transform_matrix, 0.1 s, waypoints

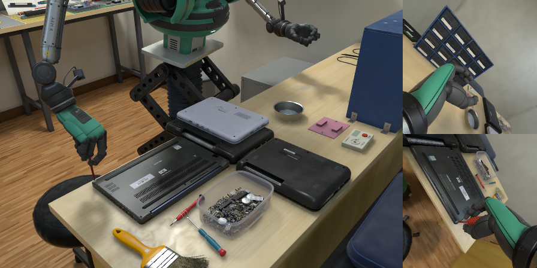R 136 -634 88, -13 -12 -98, 96 24 -16, 10, tips 16 32 124, 24 58 125, 6 56 125, -10 43 56, -22 42 51. L 363 211 207, 37 -93 -2, -93 -36 -3, 42, tips 15 -18 124, 23 -75 126, 6 -75 125, -10 -40 66, -21 -39 60. Base. Camera 765 -1092 584, -47 72 -51, 84 54 -2
right matrix: -0.255 0.958 -0.133 0.136 0.963 0.240 -0.120 -0.634 -0.083 -0.159 -0.984 0.088; gripper: 0.010; thumb: 0.016 0.032 0.124; index: 0.024 0.058 0.125; middle: 0.006 0.056 0.125; ring: -0.010 0.043 0.056; little: -0.022 0.042 0.051
left matrix: -0.022 -0.931 0.365 0.363 -0.031 -0.364 -0.931 0.211 0.999 -0.032 -0.021 0.207; gripper: 0.042; thumb: 0.015 -0.018 0.124; index: 0.023 -0.075 0.126; middle: 0.006 -0.075 0.125; ring: -0.010 -0.040 0.066; little: -0.021 -0.039 0.060
base: 0.000 0.000 0.000

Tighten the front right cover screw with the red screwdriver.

right matrix: -0.192 0.971 -0.141 0.136 0.978 0.178 -0.111 -0.635 -0.082 -0.159 -0.984 0.087; gripper: 0.001; thumb: 0.018 0.049 0.119; index: 0.022 0.049 0.122; middle: 0.006 0.052 0.123; ring: -0.010 0.044 0.056; little: -0.021 0.042 0.050
left matrix: -0.022 -0.931 0.365 0.363 -0.031 -0.364 -0.931 0.211 0.999 -0.032 -0.021 0.206; thumb: 0.015 -0.018 0.125; ring: -0.010 -0.041 0.066
base: 0.000 0.001 -0.001
